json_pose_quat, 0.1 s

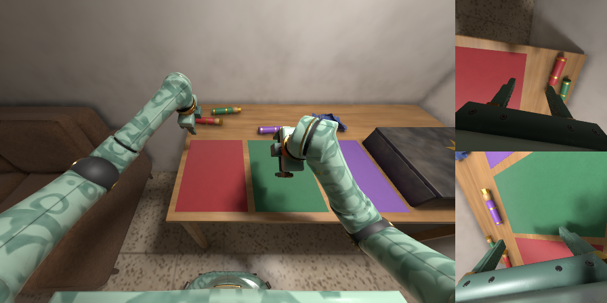R 474 -163 142, 50 -1 -87, -87 0 -50, 110. L 650 132 126, 40 -2 -91, 91 -8 40, 62. Base. Head 0 50. Camera 169 0 527, 64 0 -77, 0 -100 0
{"right": {"position": [0.474, -0.163, 0.142], "rotation": [0.178, -0.682, 0.685, -0.185], "gripper": 0.110}, "left": {"position": [0.650, 0.132, 0.126], "rotation": [0.149, 0.719, 0.663, 0.144], "gripper": 0.062}, "base": [0.000, 0.000, 0.000], "head": [-0.001, 0.872]}

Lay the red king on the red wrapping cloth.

{"right": {"rotation": [0.178, -0.682, 0.685, -0.184]}, "left": {"position": [0.693, 0.128, 0.122], "rotation": [0.144, 0.726, 0.658, 0.136]}, "head": [-0.004, 0.872]}
